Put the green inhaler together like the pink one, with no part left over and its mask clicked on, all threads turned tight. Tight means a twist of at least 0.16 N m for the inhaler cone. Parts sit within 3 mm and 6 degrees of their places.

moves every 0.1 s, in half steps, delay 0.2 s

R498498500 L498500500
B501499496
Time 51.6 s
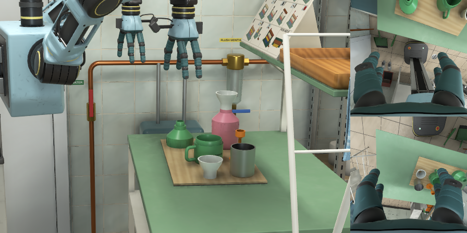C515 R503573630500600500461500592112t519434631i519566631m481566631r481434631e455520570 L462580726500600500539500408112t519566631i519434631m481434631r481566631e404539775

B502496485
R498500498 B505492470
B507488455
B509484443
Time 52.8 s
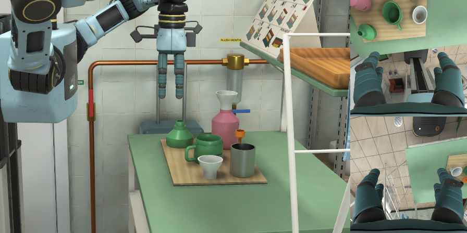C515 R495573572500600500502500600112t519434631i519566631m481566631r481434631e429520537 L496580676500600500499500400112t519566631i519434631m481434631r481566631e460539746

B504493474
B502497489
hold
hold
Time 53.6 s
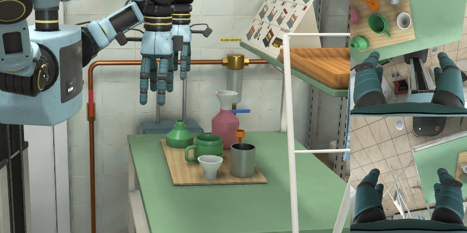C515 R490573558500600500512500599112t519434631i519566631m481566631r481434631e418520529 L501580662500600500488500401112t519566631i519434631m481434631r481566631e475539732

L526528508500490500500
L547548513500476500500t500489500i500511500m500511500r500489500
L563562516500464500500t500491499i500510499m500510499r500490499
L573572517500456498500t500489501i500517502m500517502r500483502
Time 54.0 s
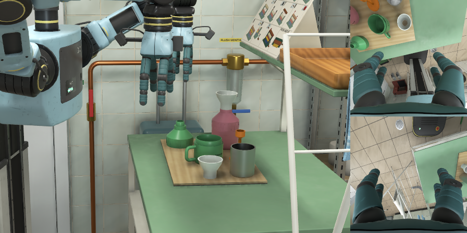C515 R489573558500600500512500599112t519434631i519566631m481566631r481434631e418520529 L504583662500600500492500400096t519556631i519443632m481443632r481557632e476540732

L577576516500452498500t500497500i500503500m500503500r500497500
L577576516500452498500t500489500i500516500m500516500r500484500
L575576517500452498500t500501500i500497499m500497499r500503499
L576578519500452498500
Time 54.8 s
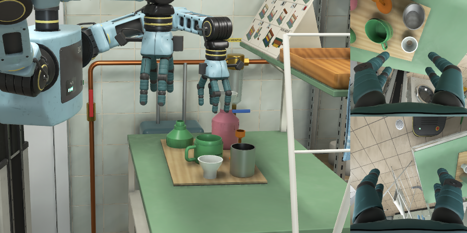C515 R490573558500600500512500599112t519434631i519566631m481566631r481434631e418520529 L528607667499600500542501409078t519547632i519453632m481453632r481547631e482549729

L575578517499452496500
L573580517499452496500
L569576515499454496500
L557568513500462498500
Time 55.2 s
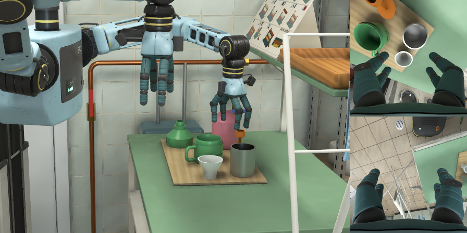C515 R490573558500600500512500599112t519434631i519566631m481566631r481434631e418520529 L541620670499600500565501424080t519548631i519452631m481452631r481548631e486554724

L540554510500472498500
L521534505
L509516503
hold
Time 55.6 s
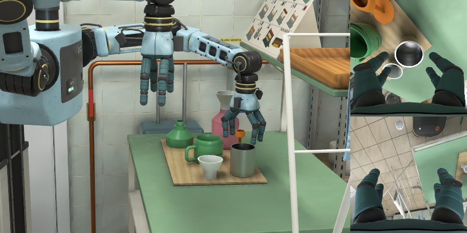C515 R490573558500600500512500599112t519434631i519566631m481566631r481434631e418520529 L550631672499600500579501439080t519548631i519452631m481452631r481548631e490561717

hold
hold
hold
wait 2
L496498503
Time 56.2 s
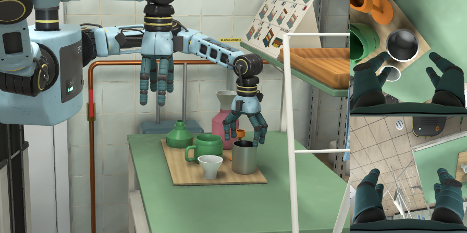C515 R490573558500600500512500599112t519434631i519566631m481566631r481434631e418520529 L551632672500600500580500440080t519548631i519452631m481452631r481548631e490562717

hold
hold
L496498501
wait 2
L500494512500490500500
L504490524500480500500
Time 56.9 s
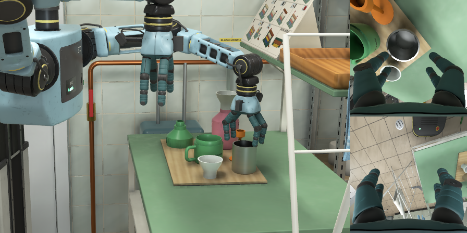C515 R490573558500600500512500599112t519434631i519566631m481566631r481434631e418520529 L551632672500600500580500440080t519548631i519452631m481452631r481548631e490562717

L506488536502470500500
L506492540502464500500
L505500534500464500500
L504510526500470500500
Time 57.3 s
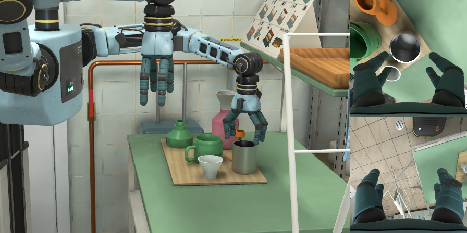C515 R490573558500600500512500599112t519434631i519566631m481566631r481434631e418520529 L551631675500600500585500447080t519548631i519452631m481452631r481548631e490561718

L502512514500480500500
hold
hold
hold
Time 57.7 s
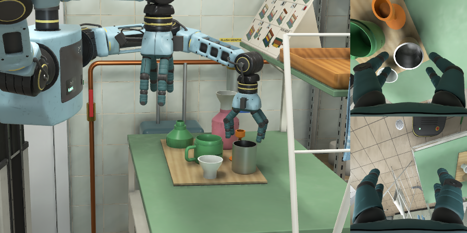C515 R490573558500600500512500599112t519434631i519566631m481566631r481434631e418520529 L552632680499600500593501463080t519548631i519452631m481452631r481548631e489562720

L496498501
hold
L496506501500500498500
L498520500
L496530503
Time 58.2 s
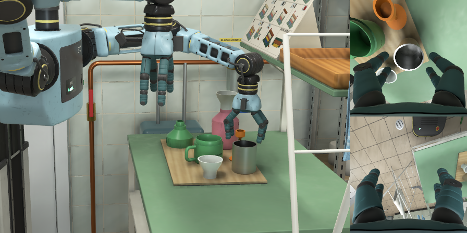C515 R490573558500600500512500599112t519434631i519566631m481566631r481434631e418520529 L552632680500600500594501465080t519548631i519452631m481452631r481548631e489562720

L498536502
L498528502
L498518500
hold
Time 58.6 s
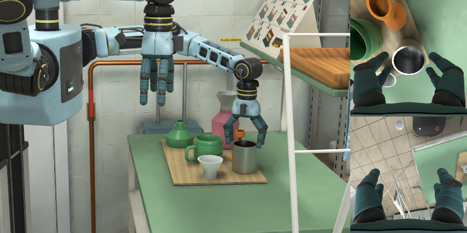C515 R490573558500600500512500599112t519434631i519566631m481566631r481434631e418520529 L552637680500600500594500465080t519548631i519452631m481452631r481548631e489564720

hold
Lt500494501i500504500m500504500r500496500
hold
Lt500494500
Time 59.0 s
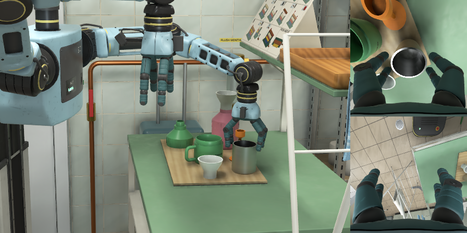C515 R490573558500600500512500599112t519434631i519566631m481566631r481434631e418520529 L552639680500600500594500465080t519548631i519452631m481452631r481548631e489565720

Lt500496500i500504500m500504500r500496500
Lt500496500i500504500m500504500r500496500
Lt500495500i500504500m500504500r500496500
Li500504500m500504500r500496500
Lt500496500i500504500m500504500r500496500
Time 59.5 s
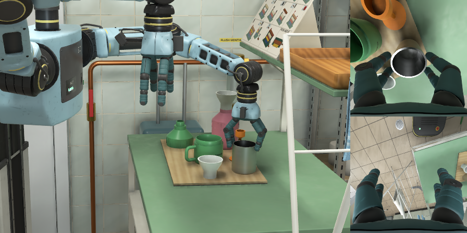C515 R490573558500600500512500599112t519434631i519566631m481566631r481434631e418520529 L552639680500600500594500465066t519541631i519458631m481458631r481542631e489565720

Lt500501500i500505500m500499500r500495500
Li500499500m500499500
Lt500496500i500505500m500505500r500495500
Lt500487498i500519497m500520497r500482497
Lt500478496i500532493m500532493r500469493
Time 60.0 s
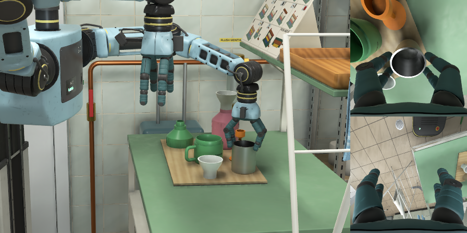C515 R490573558500600500512500599112t519434631i519566631m481566631r481434631e418520529 L552639680500600500594500465064t519539631i519459631m481458631r481539631e489565720

Lt500477495i500536491m500536491r500465490
L496486501500498500500
L496468503500494500500
L494438503500488500500
L489406508500478500500e488452514
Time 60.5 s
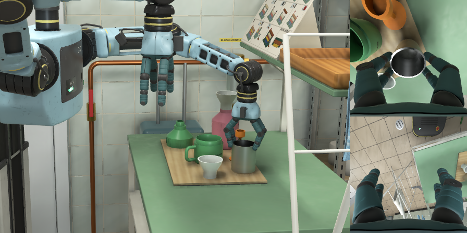C515 R490573558500600500512500599112t519434631i519566631m481566631r481434631e418520529 L552638680500600500594500465058t519536631i519461631m481461631r481536631e489565720

L476386518500470500500
L455382533500464500500
L431400553500462500500
L410428571500460500500
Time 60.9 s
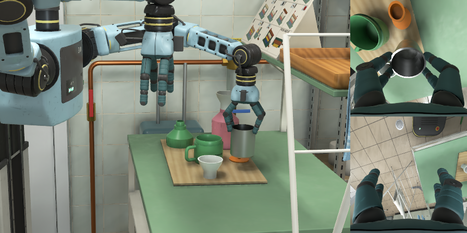C515 R490573558500600500512500599112t519434631i519566631m481566631r481434631e418520529 L551624681501600500597500477058t519536631i519461631m481461631r481536631e488558722

L399460581498460500500
L397488581498462502500
L412508568498470502500
L431522551501478504500
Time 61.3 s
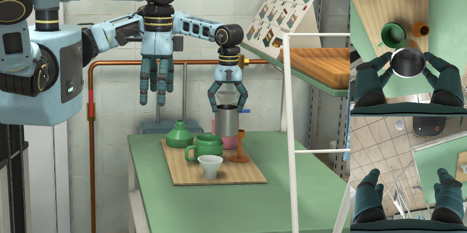C515 R490573558500600500512500599112t519434631i519566631m481566631r481434631e418520529 L537613692502600500600498499058t519536631i519461631m481461631r481536631e477552737

L456522531500486502500
L476516516
hold
L494502501500498502500
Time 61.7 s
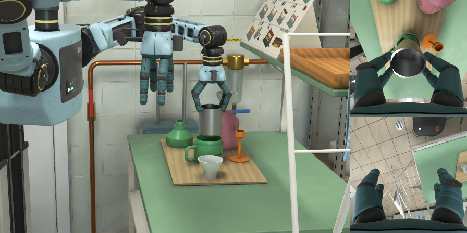C515 R490573558500600500512500599112t519434631i519566631m481566631r481434631e418520529 L526615700501600500599499512058t519536631i519461631m481461631r481536631e467555748

hold
hold
L500508500
L500520500
